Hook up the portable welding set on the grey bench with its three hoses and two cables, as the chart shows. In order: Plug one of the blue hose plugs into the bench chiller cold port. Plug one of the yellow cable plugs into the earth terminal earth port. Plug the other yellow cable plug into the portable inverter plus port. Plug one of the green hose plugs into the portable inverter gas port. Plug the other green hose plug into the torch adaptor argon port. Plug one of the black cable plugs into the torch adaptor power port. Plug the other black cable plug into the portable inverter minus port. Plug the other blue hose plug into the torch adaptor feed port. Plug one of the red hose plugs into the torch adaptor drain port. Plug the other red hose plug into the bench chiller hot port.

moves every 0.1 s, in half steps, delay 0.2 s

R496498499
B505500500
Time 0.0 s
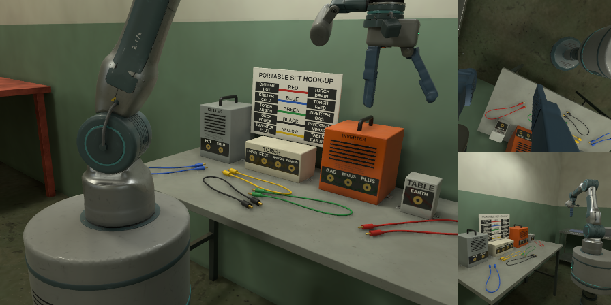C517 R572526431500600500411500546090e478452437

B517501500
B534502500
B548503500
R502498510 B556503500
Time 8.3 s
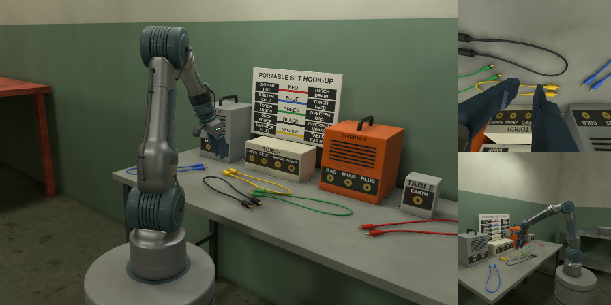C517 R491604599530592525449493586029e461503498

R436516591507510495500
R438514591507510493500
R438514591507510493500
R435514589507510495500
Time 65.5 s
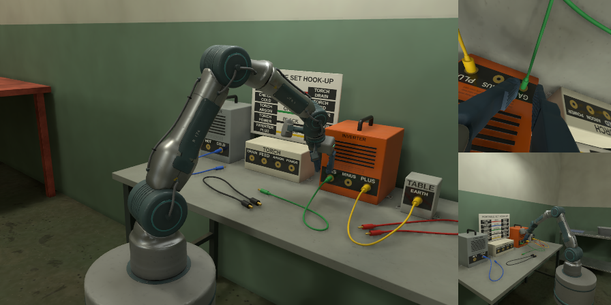C517 R584608574523586545412499547028e498512497

R452502495501458504500
R452502495501460504500
R452502493501460504500
R452502495501460504500
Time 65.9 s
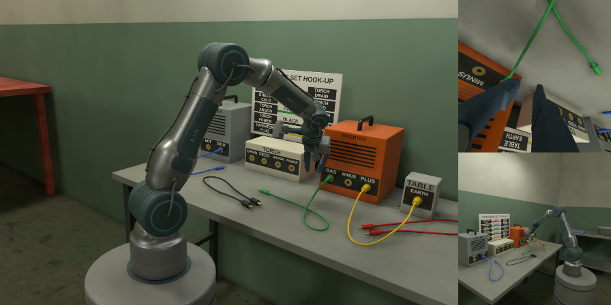C517 R575608573508586550402497520028e498511495

R452502495501458504500
R454502494501458504500
R454502492501460504500
R452502493499460504500
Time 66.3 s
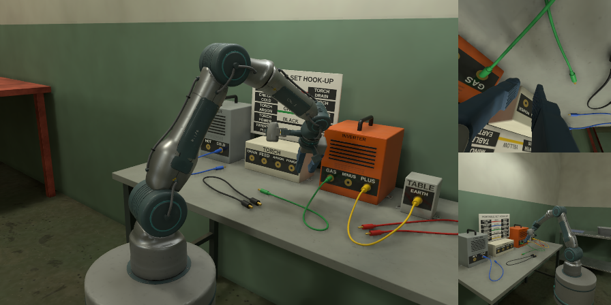C517 R565609572489586550401495487028e499512495

R452500493499460504500
R454502492498460502500
R453502490498460502500
R451502491499460504500
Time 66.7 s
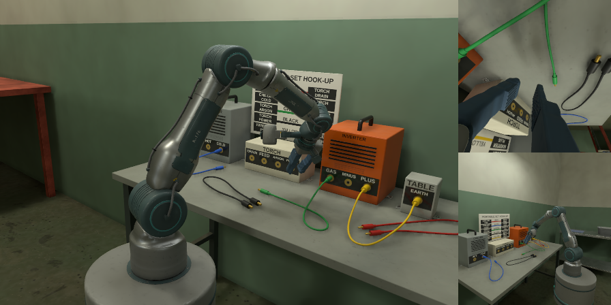C517 R557610571476586546407493464028e500513497

R452506493499460504500
R454514494499462504500
R455526498498468502500
R458538502498476502500
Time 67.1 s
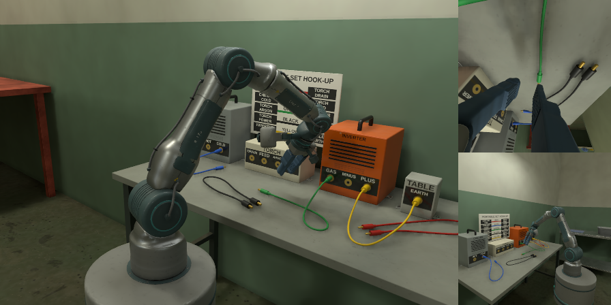C517 R548612569463585536421491440028e501514499

R467538506498486500500
R479532508
R491516504
hold
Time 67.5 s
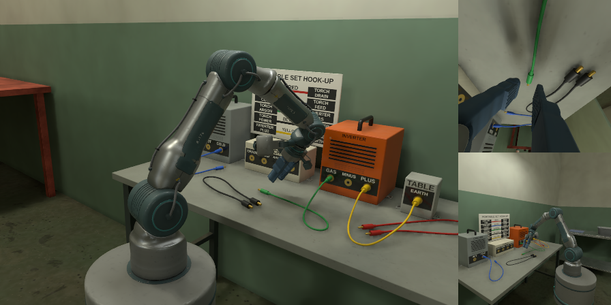C517 R542619571458585531428490431028e503516503

hold
hold
hold
R491508506
R484518513500498500500
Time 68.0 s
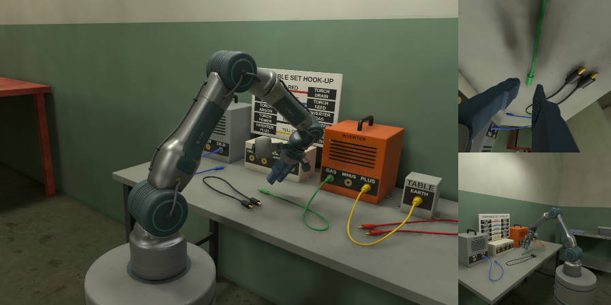C517 R542620571458585531428489431028e503516503

R475532519
R473538519
R477542517
R482538512
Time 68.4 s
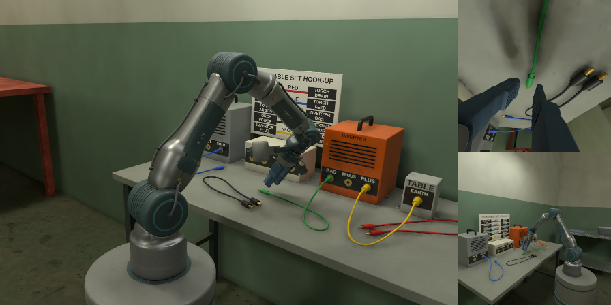C517 R538626574458585530429489431028e503518506

R487532506
R491520504502500500500
R496510501
R498502498
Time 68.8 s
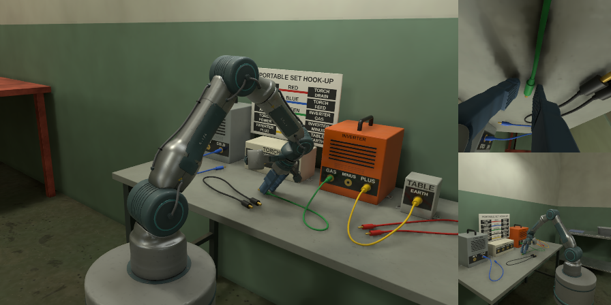C517 R535633576458585531429490430028e505520509

hold
R498500498500500500472
hold
hold
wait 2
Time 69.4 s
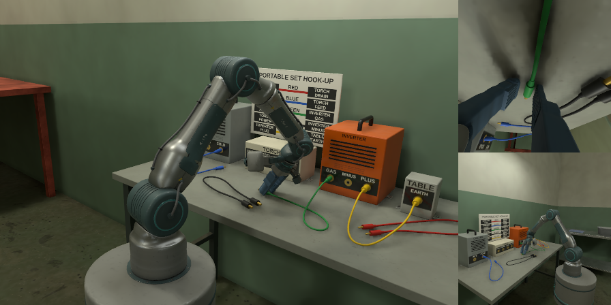C517 R535633576457585531429490430020e505520509

hold
hold
hold
R498480498
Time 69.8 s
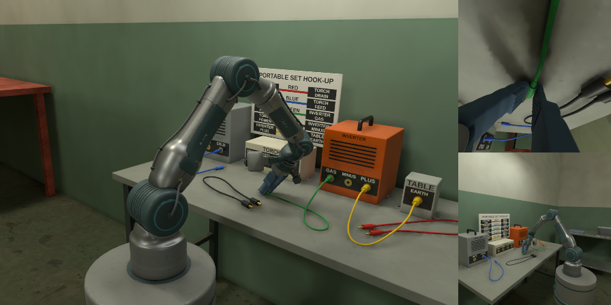C517 R535633576457585531429490430012e505520509

R498456500500502500500
R500430510500512498500
R502424520502522498500
R503440528502532498500
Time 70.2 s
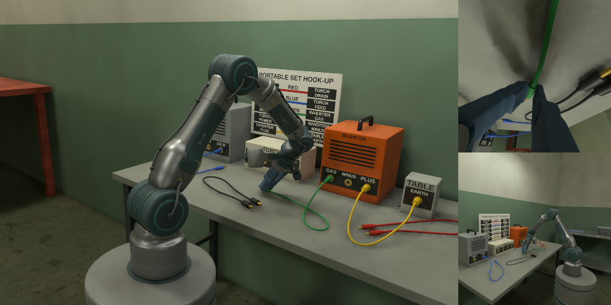C517 R536624577460585533425490434012e502517507

R504464532502536498500
R504480534502540498500
R502484534504540497500
R502486534504540497500
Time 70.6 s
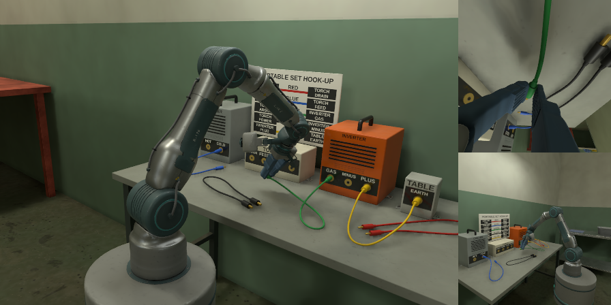C517 R537618584471586542411492455012e496513503

R504486534504538497500
R504488534502538498500
R506488531501540496500
R504486532501540496500
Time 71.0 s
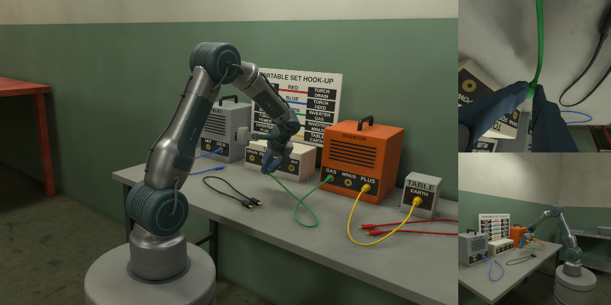C517 R538616590483585549403493477012e491511502

R504486532501540496500
R506486531499540496500
R506488531499540496500
R506486531501538496500
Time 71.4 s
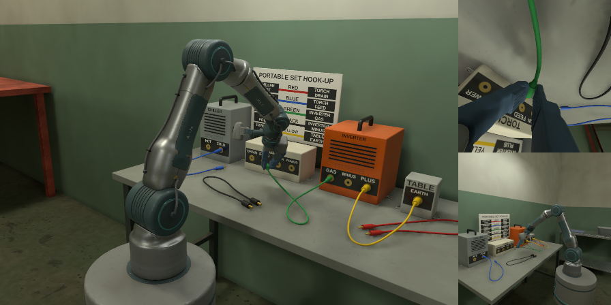C517 R540614597501586551401496509012e486509503

R504488530501538496500
R505486529499540496500
R505488529499540496500
R506494531500540498500
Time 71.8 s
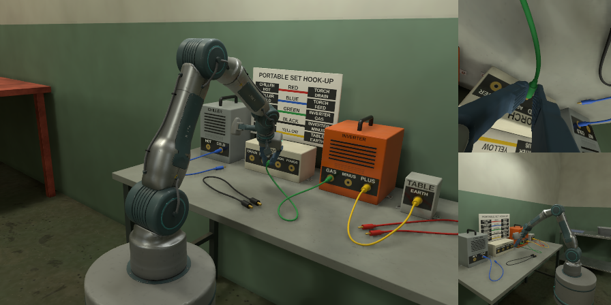C517 R541612603515586549405498532012e483509505

R506506531500536498500
R510524531502530498500
R513540526502522498500
R512542518
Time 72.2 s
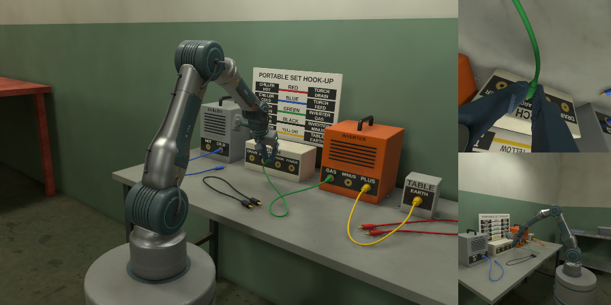C517 R542613609528586543416500555012e482511511

R508532511
R502516502
R500504498
hold
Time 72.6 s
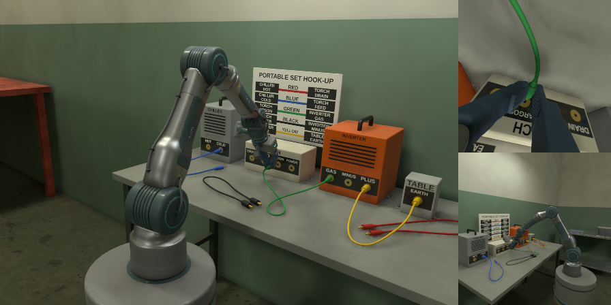C517 R544621613530585543419500558012e484514516

hold
hold
R500498502
R503498504498500500500
R505498505
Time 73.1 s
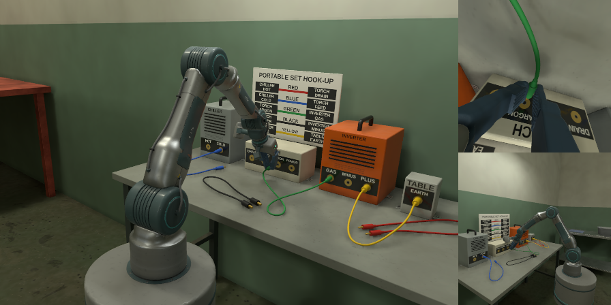C517 R545621613530585543419500558012e484514516

R507498507
R507498507
R505498507
R505496507
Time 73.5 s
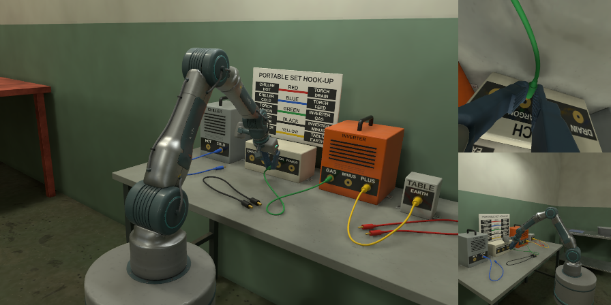C517 R546621614530586542419500558012e485516518

R505496507498500500500
R507496507
R505498507
R505498507
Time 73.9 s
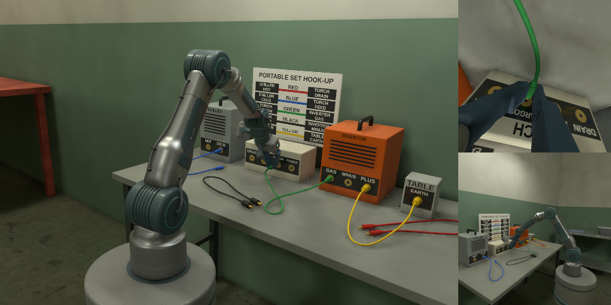C517 R547621616530586541419500558012e486517519

R505496507
R505496507
R508498509
R506498509
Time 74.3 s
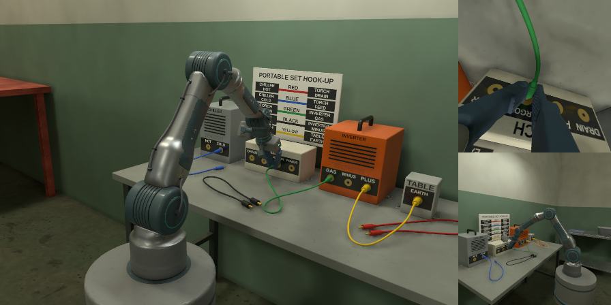C517 R549621618530586541419500559012e487518520

R508498509
R508498509
R508498509
R508498513
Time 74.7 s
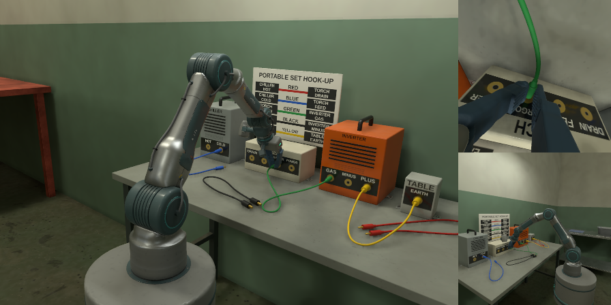C517 R550621619530586541419500559012e488519522

R511498514
hold
R506498509
hold
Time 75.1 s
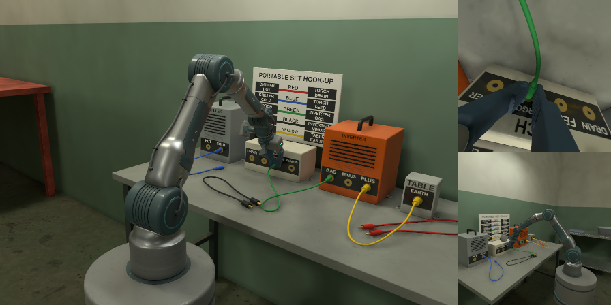C517 R551621620529587540419500559012e489520523

hold
R500498502
R497498496
R495498495
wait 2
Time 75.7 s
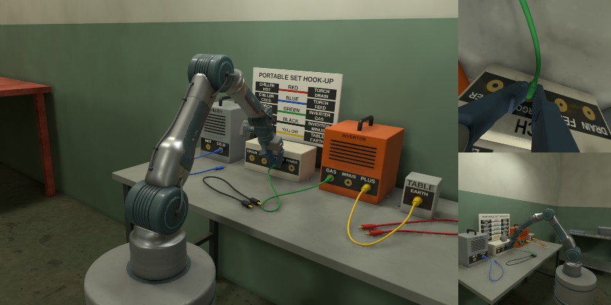C517 R551621620530586541419500558012e488519522

R497496496500500500521
R497494496
R490480488
R481462475
R467442455500506500500
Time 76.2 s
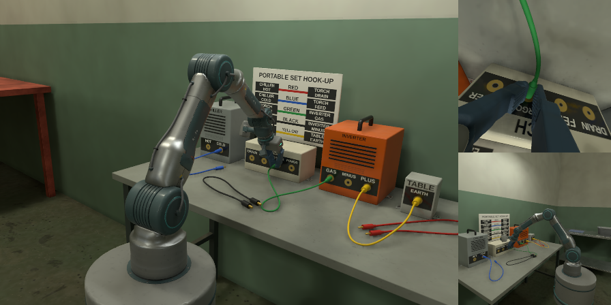C517 R550620619530586541419500558033e488518521

R458434441500516502500
R458444441500528502500
R468468447500536502500
R477490455500540502500
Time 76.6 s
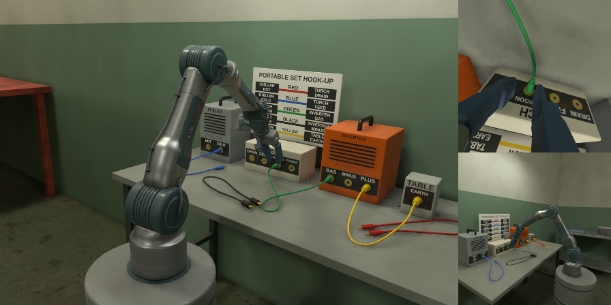C517 R543608609533586539425499566033e480510510

R484498458502540502500
R485500462502540500500
R485502462500542500500
R483502462500542500500
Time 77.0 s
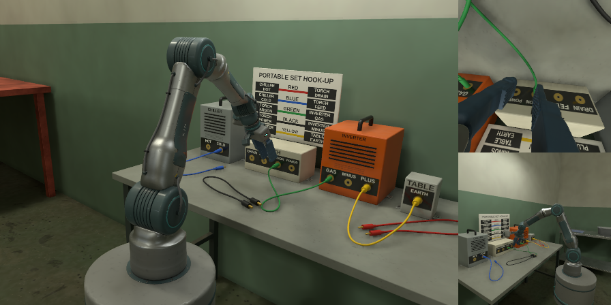C517 R539608601542586530446497584033e475508506

R485502462502542502500
R485500462502540502500
R484500460502540500500
R484500460502540500500
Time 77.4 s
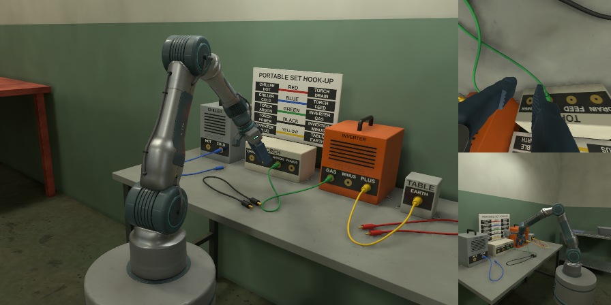C517 R536608593548586517473496596033e472507506

R482500461502542500500
R485500462502542500500
R483502462502540500500
R483502462502540500500
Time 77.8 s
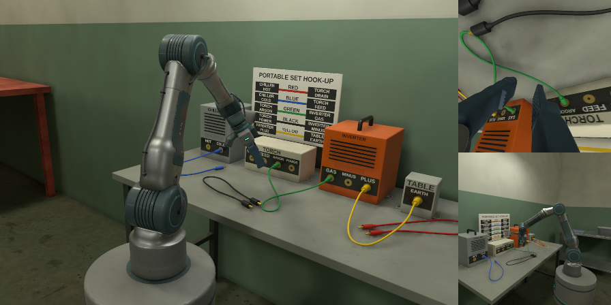C517 R533609587551586506498494600033e471507506

R482500461500540500500
R482500461500542500500
R482500461502542500500
R482502461502540498500
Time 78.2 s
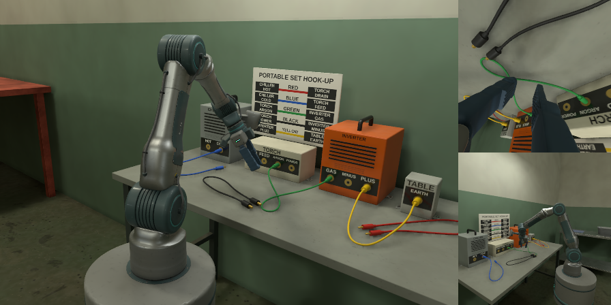C517 R530609579551586493525493596033e470507507

R482502461502540498500
R483502462500540498500
R482502461500542500500
R482506461500540500500
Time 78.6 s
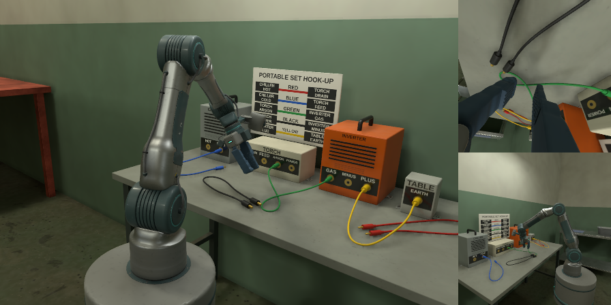C517 R526610572548585480552491585033e470507507

R486510460502538498500
R493524461500532498500
R499536464500526500500
R505540473500516500500
